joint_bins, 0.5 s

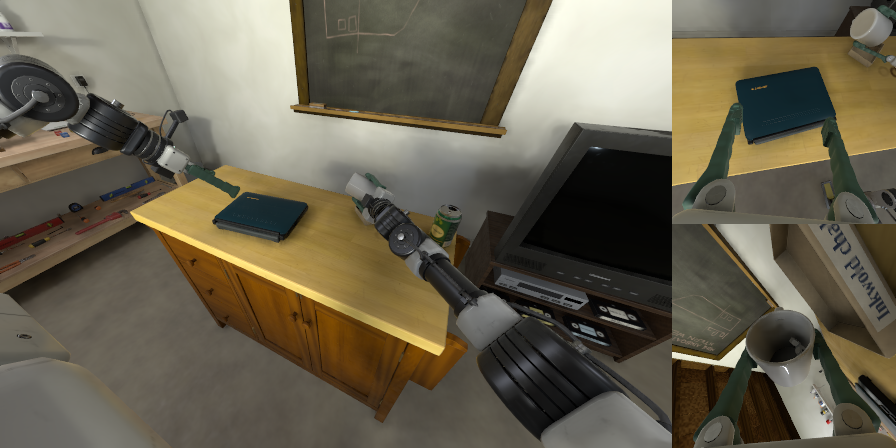R joints 95 -18 -62 35 3 -11 -14, 871 245 87, 79 60 -15, -41 32 -86, 77. L joints 57 89 -2 108 -71 2 -85, 586 571 173, 62 -16 -77, -26 -97 0, 124. Torso joints 359. Camera 222 37 479, 70 34 -63, 44 -90 0

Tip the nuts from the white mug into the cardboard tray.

123 124 143 128 132 122 142 115 128 129 127 128 129 128 128 254 128
